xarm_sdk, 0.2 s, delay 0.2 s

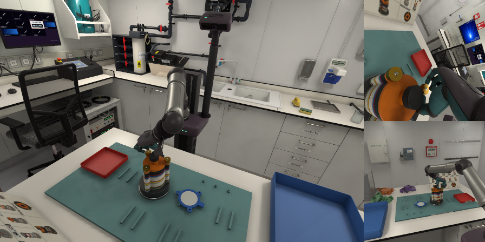R 587 109 164, -32 -8 -94, 26 -96 0, 18, tips 17 24 106, 17 70 108, 7 44 74, -10 40 67, -22 39 60. Base. Camera 1087 473 661, -81 -35 -47, -43 90 6
arm.set_servo_cartesian([587.2, 108.7, 164.0, -179.8, 19.6, 15.3])
arm.set_gripper_position(159)
arm.move_thumb(16.6, 23.6, 106.2)
arm.move_index(17.0, 69.7, 107.5)
arm.move_middle(6.6, 43.5, 74.3)
arm.move_ring(-9.9, 40.3, 66.5)
arm.move_little(-21.6, 39.2, 59.7)
base.move(0.0, 0.0, 0.0)

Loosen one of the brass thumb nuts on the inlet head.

arm.set_servo_cartesian([587.3, 108.9, 164.0, -179.8, 19.6, 15.3])
arm.set_gripper_position(0)
arm.move_thumb(18.1, 34.8, 103.1)
arm.move_index(19.3, 55.6, 103.0)
arm.move_middle(5.9, 43.4, 72.2)
arm.move_ring(-9.9, 40.3, 64.5)
arm.move_little(-20.6, 39.2, 58.7)
